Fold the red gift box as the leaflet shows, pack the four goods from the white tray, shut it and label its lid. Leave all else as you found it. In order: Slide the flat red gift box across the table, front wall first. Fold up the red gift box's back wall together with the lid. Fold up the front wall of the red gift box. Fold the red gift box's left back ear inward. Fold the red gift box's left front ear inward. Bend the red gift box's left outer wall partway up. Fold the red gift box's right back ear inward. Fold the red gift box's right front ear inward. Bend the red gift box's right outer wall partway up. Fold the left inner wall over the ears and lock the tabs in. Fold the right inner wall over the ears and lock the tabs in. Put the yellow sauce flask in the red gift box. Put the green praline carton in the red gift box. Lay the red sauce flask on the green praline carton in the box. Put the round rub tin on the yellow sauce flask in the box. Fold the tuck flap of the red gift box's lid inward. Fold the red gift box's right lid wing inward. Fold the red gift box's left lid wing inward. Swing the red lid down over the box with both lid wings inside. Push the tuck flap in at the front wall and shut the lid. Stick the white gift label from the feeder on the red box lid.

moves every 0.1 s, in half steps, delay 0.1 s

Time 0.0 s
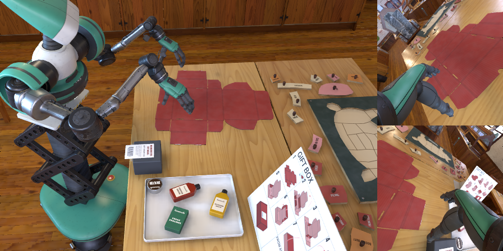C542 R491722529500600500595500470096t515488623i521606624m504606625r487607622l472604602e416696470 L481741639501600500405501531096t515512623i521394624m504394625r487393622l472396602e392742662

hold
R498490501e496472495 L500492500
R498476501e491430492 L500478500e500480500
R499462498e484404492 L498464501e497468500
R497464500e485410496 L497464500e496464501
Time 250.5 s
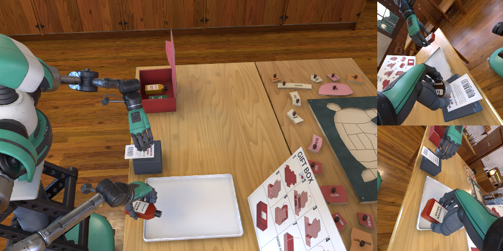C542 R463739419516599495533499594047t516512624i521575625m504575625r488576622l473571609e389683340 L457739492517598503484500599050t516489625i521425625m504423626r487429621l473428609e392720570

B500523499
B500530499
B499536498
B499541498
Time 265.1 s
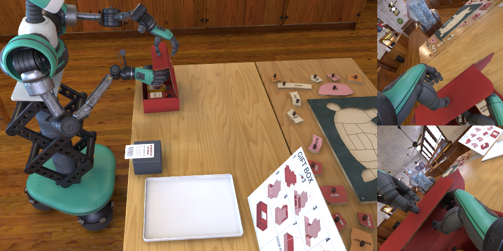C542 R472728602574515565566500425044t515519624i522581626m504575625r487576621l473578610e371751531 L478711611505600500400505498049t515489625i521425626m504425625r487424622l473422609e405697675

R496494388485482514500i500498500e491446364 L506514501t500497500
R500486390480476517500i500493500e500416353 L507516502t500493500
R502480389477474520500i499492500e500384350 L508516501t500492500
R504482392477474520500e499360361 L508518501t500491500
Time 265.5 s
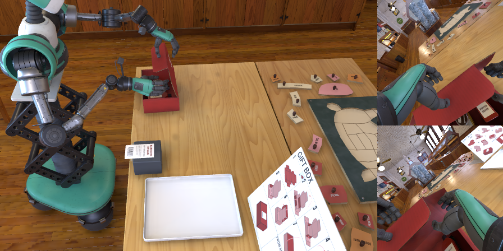C542 R471727579563529572576499435043t515518624i522579626m504575625r487576621l473578610e368740503 L478712611505600500400505498050t515490625i521425626m504425625r487424622l473422609e405698675

R521486412478472517500e508358394 L507518502t500491500
R544488432481468514500i500499500 L508514504t501492499
R566488448481468512500 L512488516493498500500t501493499
R575490457483468510500 L516464525486494501500t501495500
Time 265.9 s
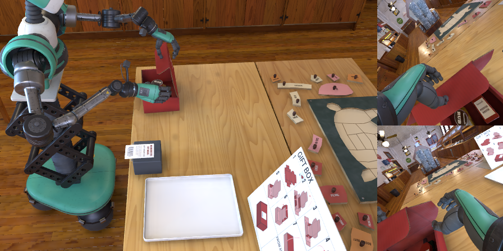C542 R478724561540548578589499455042t515518624i521575626m504575625r487576621l473578610e372708479 L479713612504600498400504497040t515480624i521425626m504425625r487424622l473422609e405698675

R579490461484466509500 L522458526476490501500e496488518
R575490467485466506500 L523466520468488501500t500499500
R562494489490466503500 L525472516466488501500t499500500
R548500511495466504500 L522478513467488502500t499501500
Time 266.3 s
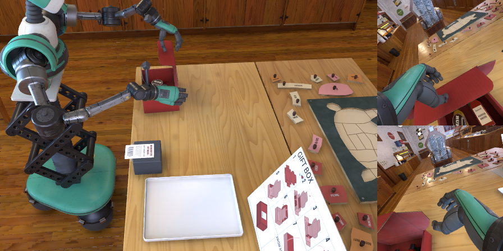C542 R491722554521557580597500475042t515518624i521575626m504575625r487576621l473578610e380703481 L483706615504598481401502490038t516478624i521425626m504425625r487424622l473422609e404697678

R543502521498466501500 L516486508478492501500t499502500
R540502520500468500500 Lt499503500
R537502520500468500500
R534500519499470498500 Lt500502500
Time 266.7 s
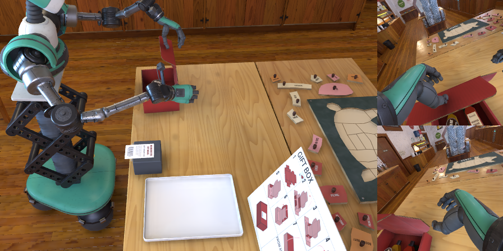C542 R499723558500557582600501499042t515518624i521575626m504575625r487576621l473578610e393708491 L486703616504595469401500485040t515480624i521425626m504425625r487424622l473422609e404698679

R522500513499480498500
hold
Lt500501500
R497498500
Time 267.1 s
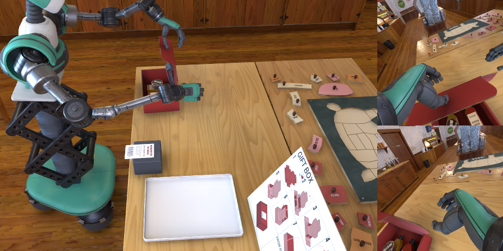C542 R503723560491557581599500512042t515518624i521575626m504575625r487576621l473578610e401709500 L486703616505595469401500485041t515481624i521425626m504425625r487424622l473422609e404698679

hold
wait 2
R498500501
hold
hold
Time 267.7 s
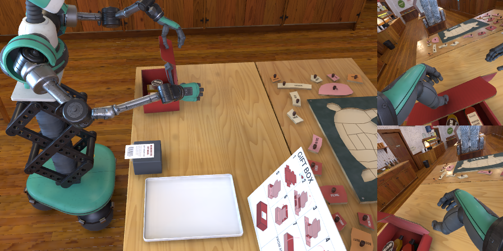C542 R503723560491558581599500511042t515518624i521575626m504575625r487576621l473578610e401709500 L486703616505595470401500486041t515481624i521425626m504425625r487424622l473422609e404698679

hold
R502498519500498500500 L512516506
R501496539 L521534512t499501500
R497498552500498500500 L517540510
R485500551500500500500 L508534504
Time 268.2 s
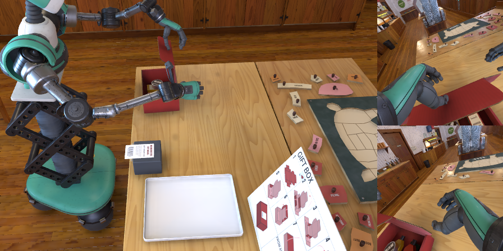C542 R503722564490557581599500512042t515518624i521575626m504575625r487576621l473578610e402709501 L488706617505595470401500486041t515481624i521425626m504425625r487424622l473422609e403699678

R466502531500510500500 L503522500
R448504507500520500500
R441506504500520500500e445488436
R443506517503514500500e457484452
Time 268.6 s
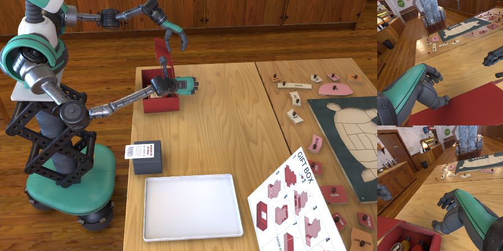C542 R496723571496558582600500505041t515519624i521575626m504575625r487576621l473578610e397710496 L489709618504595469401500486044t516484624i521425626m504425625r487424622l473422609e403700678

R454504535t501498500 Lt498496500
R466502545500502500500 Lt499493500
R480502550t502495501 Lt499492500
R491502549501496502500 Lt499491500
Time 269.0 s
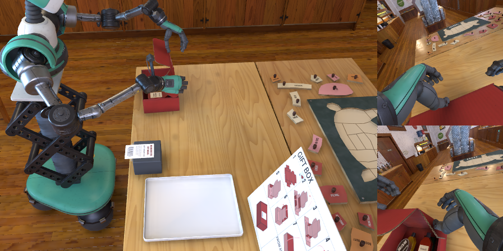C542 R486723576502557582600499498038t513522624i521575626m504575625r487576621l473578610e391708490 L489709618504595469401499486047t515487624i521425626m504425625r487424622l473422609e403700678

R502502546501492502500t503494501 Lt499491500
R507502532500492500500t504494501 L503516500t499491500
R511500494
R514498455t504498501 L501514502t498495500
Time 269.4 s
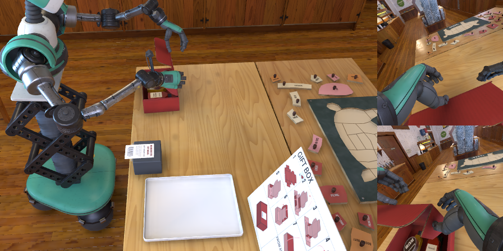C542 R485723584498557582600499503043t514517624i521575626m504575625r487576621l473578610e394710493 L488708618504595469401499486041t516481625i521425626m504425625r487424622l473422609e403700678

R519486428498500501500t503500500 L500492513t497498500
R521470427494502502500 L497468532499500498500t496501500
R519442458483504500500t499502500 L492460566488496494500t497503500
R514416492470508500500t498503500 L485472591475490494500t500505500
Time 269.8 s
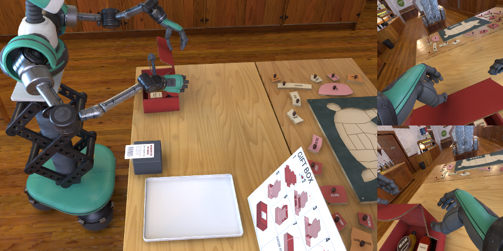C542 R488721572498558581600500503045t517515625i521575626m504575625r487576621l473578610e392707490 L488706620504595469401499486036t514476624i521425626m504425625r487424622l473422609e403699680

R512402513463512500500 L483490605467486492500t501504500
R511406522462512499500e554446532 L486498608464486492500t502503500e437538577
R507440552467506500500e559458549 L486502605464486492500
R500476587473500500500e561474565 L487508600464488492500
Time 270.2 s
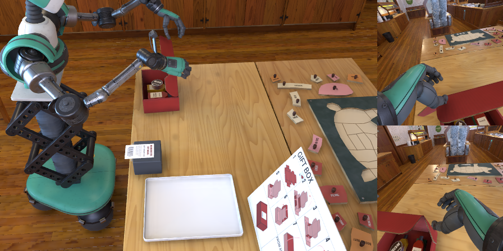C542 R491701573503578563600500495042t515518625i521575626m504575625r487576621l473578610e403696497 L486702643514584448403501476041t515481624i521425626m504425625r487424622l473422609e389708699

R495496611476496501500e560480577 L490530590462496493500
R494500612477496500500 L493558580462506493500
R494504599484496499500 L497570570464510492500
R492510583 L501572554470508493500
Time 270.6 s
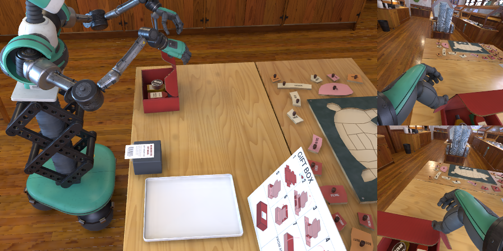C542 R490700594501588548600500498042t515518625i521575626m504575625r487576621l473578610e415692512 L484709661518567428403499475041t515481624i521425626m504425625r487424622l473422609e375717706

R494514572 L508568517481504494500
R493514565 L514562482
R495508541 L512538476
hold
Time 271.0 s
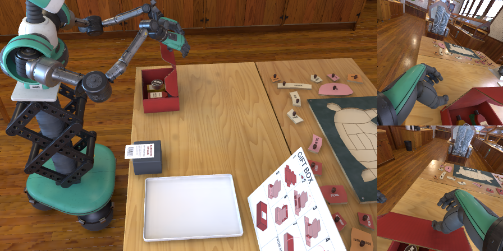C542 R489703608501588547600500498042t515518625i521575626m504575625r487576621l473578610e418693520 L485721663518557420403500478041t515481624i521425626m504425625r487424622l473422609e373722704

L499500498
hold
hold
hold
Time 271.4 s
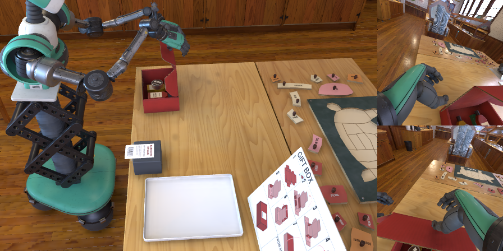C542 R489703610501588547600500498042t515518625i521575626m504575625r487576621l473578610e418693521 L486723662518557420403500478041t515481624i521425626m504425625r487424622l473422609e373723703

hold
R500500497
hold
hold
hold
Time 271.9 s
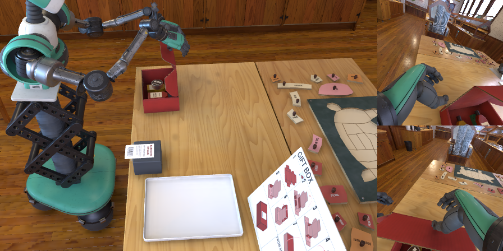C542 R489703610501588547600500498042t515518625i521575626m504575625r487576621l473578610e418693521 L486723662518557420403500478041t515481624i521425626m504425625r487424622l473422609e373723703

R501518504 L497500492
R502534506 L495500486
R504536505 L494500489
R503528500e499506498 L494500492
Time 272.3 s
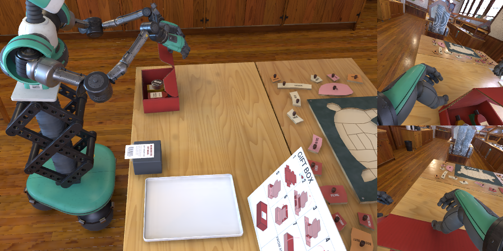C542 R490708610501588547600500498041t516519625i521575626m504575625r487576621l473578610e418695521 L485723660518557420403500478041t515481624i521425626m504425625r487424622l473422609e372723703

R500518500 L478500484500498500500
Rt497499500 L464502472500494500500
L463504460500494500500
Rt495499499 L470504453500496500500t500501500
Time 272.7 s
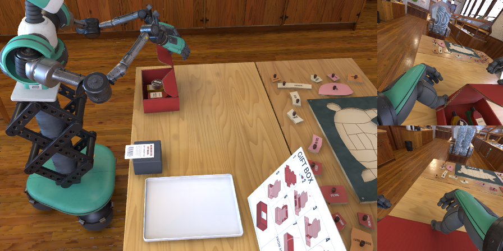C542 R489708610501588548600500498042t518518625i521575626m504575625r487576621l473578610e417695521 L480723656521558421403500475040t515480624i521425626m504425625r487424622l473422609e369725704

L486502448
L499502446500504500500t502504501
Rt496501500 L509500448500508500500
Rt495502500 L513500460498508501500t503504501
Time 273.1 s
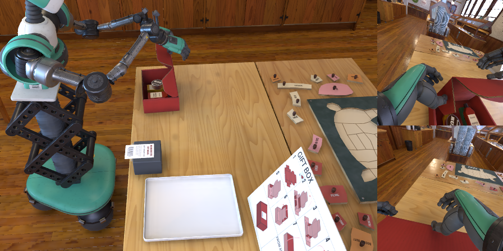C542 R489708610501588548600500498043t516517624i521575626m504575625r487576621l473578610e418695521 L477723646520558421403501476040t513480624i521425626m504425625r487424622l473422609e367727704

L508500504498506501500
R502510499 L501500542t504502500
R504488485t494501501 L499500548
R506464465 L498500531
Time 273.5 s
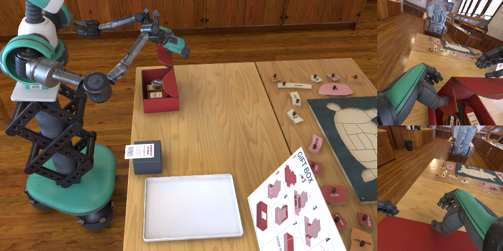C542 R490708609500588547600501498041t515519624i521575626m504575625r487576621l473578610e418695520 L478723650517557420402500479044t516484625i521425626m504425625r487424622l473422609e368726704

R510460433509502498500 L500500513
R511474404516502498500t502499500 Lt500499500
R512490389520502500500t504499500e456512418
R514496388522502499500
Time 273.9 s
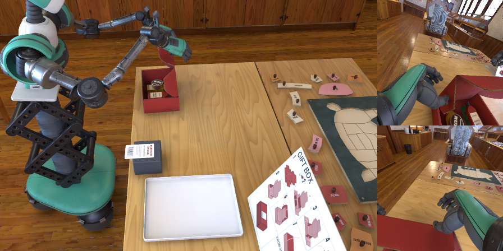C542 R492702592502583555600500497042t513518625i521575626m504575625r487576621l473578610e412695508 L478723651517557420402500479042t516482624i521425626m504425625r487424622l473422609e367726704

R510510393524502499500
R506528401527502500500 Lt499500500
R499554411533502500500
R491576427534500499500
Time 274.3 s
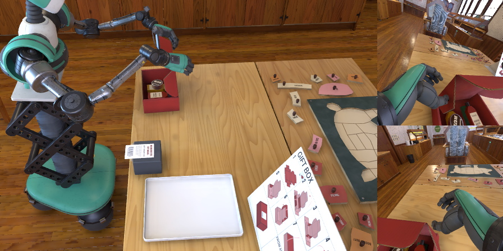C542 R493707572503571571600500495042t515518625i521575626m504575625r487576621l473578610e399701494 L478723651517557420402500479042t515482624i521425626m504425625r487424622l473422609e367726704

R483586468524500499500
R482580509512500499500
R477554540504500499500
R476524548e498506501
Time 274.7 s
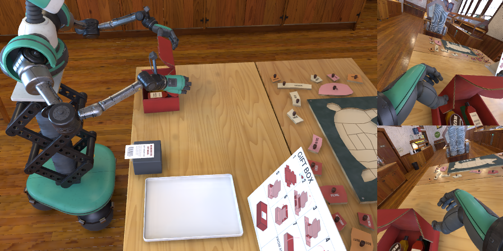C542 R490722569504562579600500495042t515518625i521575626m504575625r487576621l473578610e392706489 L478723651517557420402500479042t515482624i521425626m504425625r487424622l473422609e367726704

R484504532
R493498510
hold
hold
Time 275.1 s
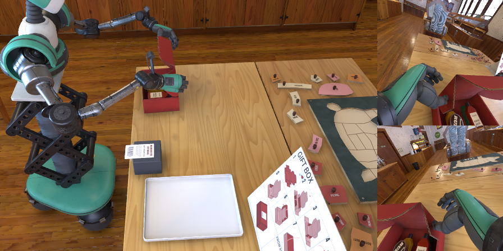C542 R488723575504562579600500495041t515519625i521575626m504575625r487576621l473578610e391707489 L478723651517557420402500479042t515482624i521425626m504425625r487424622l473422609e367726704

hold
R497500522496488498500 L503498480509506498500
R493498545492476496500 L506496461516514498500t501500500
R492498556489472496500 L506496451519516498500
R490500550489474496500 L504498455519514498500
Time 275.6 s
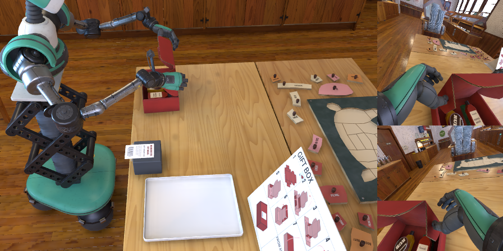C542 R486723580497565576600498506042t514518625i521575626m504575625r487576621l473578610e396708494 L478723647513563423401502485042t514482624i521425626m504425625r487424622l473422609e372724702

R473508530492484486500 L480508467516510491500
R454518509495496476500 L457520482513504480500t502501500
R445530496496502471500 L446528491511498472500
R446532495495502466500t502500500 L448532491512498469500
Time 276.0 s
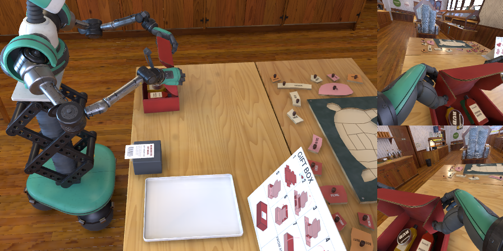C542 R480726585498569572598487515042t514518624i521575626m504575625r487576621l473578610e391709490 L473726641515570430401513491042t515482624i521424626m504424625r487424622l473422609e366727704

R455538496495502464500 L454540492512498466500i500501499m500501500
R459540498495502464500 L460542493514496465500
R462542499497502462500 L462544493515496464500m500502500
R464542502497502462500m500499500 L465544494514496465500t500499500m500501500r500501500l500502500
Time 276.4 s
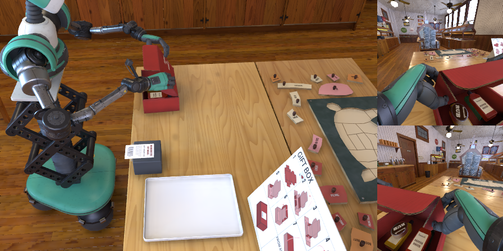C542 R472732584516570569593465515043t515518624i521575626m504576625r487576621l473578610e383711486 L465733640532570436407535491044t515483624i521424625m504423625r487424622l473422609e354730706

R470542503496504465500 L471544494513496468500t500494500i499503500m500502500r500505500l500505500
R478540501497504470500m500498500 L479540496511494472500t501488499i499505500m500503500
R489528498498504481500t503501500 L489528498507496482500t502485498i500507499m500505499
R497514500m500497500 Lt502490498i500505499m500503499
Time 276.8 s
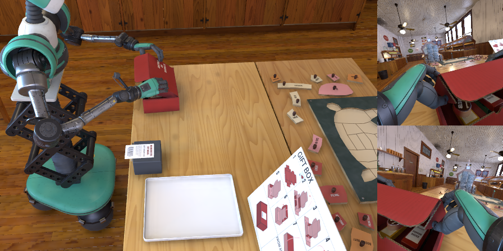C542 R466741584536565567580441514043t514518624i521575626m504577626r487576621l473578610e369726489 L459741639552565445419559494038t514478624i521426625m504423625r487429622l473427609e340738701

Lt501495499m500504499r500502500l500503500
Rt503501499m500496499 Lt501500500i500503500
Rt503502499 Lt501501500i500502500m500503500
L501502504t501501500i500501500
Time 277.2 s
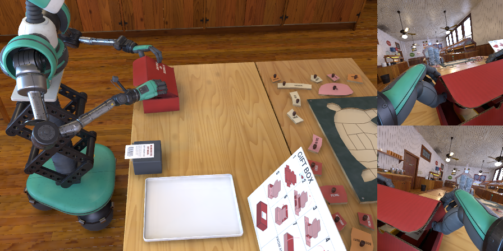C542 R466742584538565566579440513044t515517624i521575626m504576625r487576621l473578610e369726489 L459742639553565445420560494033t514475623i521428625m504424625r487431622l473429609e340738701

Rt503503500 L495494526t501503500i500499500m499500500r500498500l500497500
Rt502502500i500499500m500498500r500498500 L488482551t501507501i500495500m499497500r500492500l500492500
Rt501506500i500497500r500494500l500494500 L482458553502496509500t501509501i500493500m500495500r500489500l500489500
Rt500510499i500494499 L483434540505492516500t501508500i500494500l500491500e500454540
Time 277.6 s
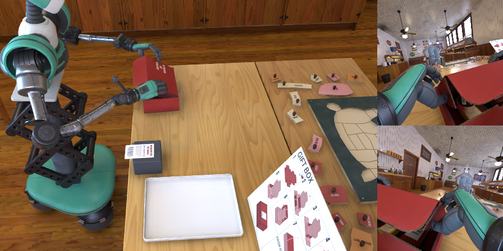C542 R466742584538565566579440513043t515517624i521575626m504576625r487575621l473578610e369726489 L458740644553565446420559494039t514479624i521426625m504424625r487428622l473426609e338734706

Rm500497499 L484412522508490524500t501505500e524458535
Rt501505499i500496499 L486402505510488527500e548462527
Rt501501500i500498499m500498499 L487430472519488526500
Rt501499501i500499500m499499500 L490464443527490522500
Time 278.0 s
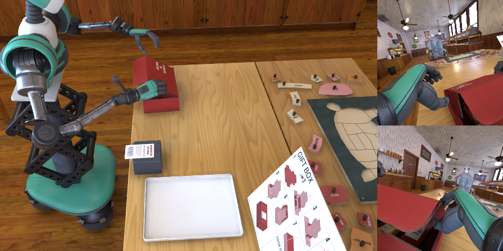C542 R466742584538565566579440513037t514522623i521573625m505576625r487570621l473572610e369726489 L454722649544577454411545490052t515487624i521420625m504420625r487420622l473417609e346725713

Rt501498500 L492494419533490520500
Rt501498500i500499500 L492504409536492518500
Rt501497500i500499500 L492510406535492516500t500499500
L493514403534492515500
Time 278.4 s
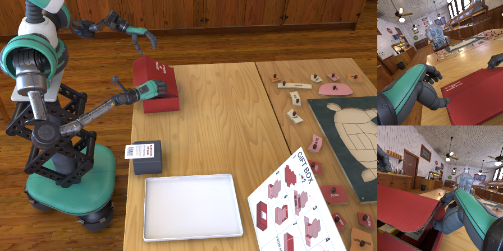C542 R466742584537565566579441513039t514521624i521574625m504577625r487570621l473572610e369726489 L452721635536590474407535493052t515487624i521420625m504420625r487420622l473417609e364728704

Rm500499500 L489522398533492510500
R500500497500500503500t502498501i500499500 L486532401531492504500
R501494484498500517500 L485540434521496502500
R504486469496500531500 L490540470
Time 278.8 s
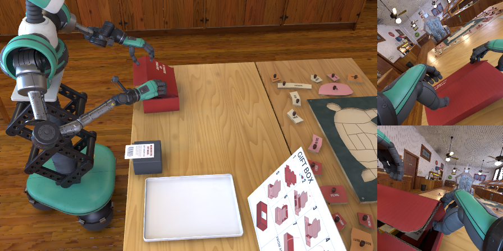C542 R466742583537565566580441513041t513519624i521574625m504577625r487570621l473572610e369726489 L449726616530595498405530495051t515486624i521420625m504420625r487420622l473417609e383730684

R510480460493498540500i500499500 L494528495
R517478455489496543500t501501500i500501500m500498500r500505500l500506500e542400469 L498512501500500500500e498500507
R535478464482488526500m500499500r500506500 Lt500501500
R558480487473470500500 L501502502
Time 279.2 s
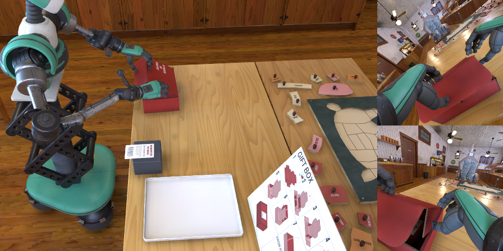C542 R468739576518576563592464517042t515518625i521574625m504576625r487571621l473574610e377707481 L448731612530595502405530495052t515486624i521420625m504420625r487420622l473417609e384731682

R577478510467458482500
R583480528466452475500
R577486543465450474500
R566494558465450474500 Lt499500500i499500501
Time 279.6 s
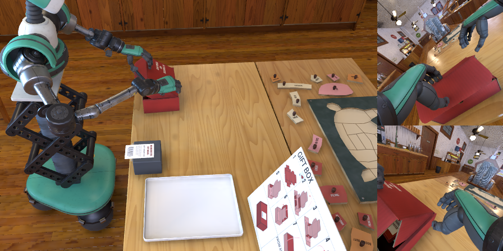C542 R482736576509587548581465548042t515518624i521575625m504575625r487576621l473578610e391706489 L448731612530595502405530495052t515487624i521420625m504420625r487420622l473417609e384731682

R554502572464452472500
R540512580464452472500
R528518584464452472500
R519526586462452473500
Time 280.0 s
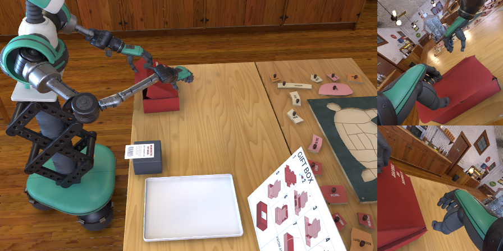C542 R494736589512595529551469581042t515518624i521575625m504575625r487576621l473578610e408707509 L448731612530595502405530495053t515487624i521419626m504420625r487420622l473417609e384731682

R511536584470462477500
R499556583483478488500 L500500500i500501499
R489566566
R481560534e494520512
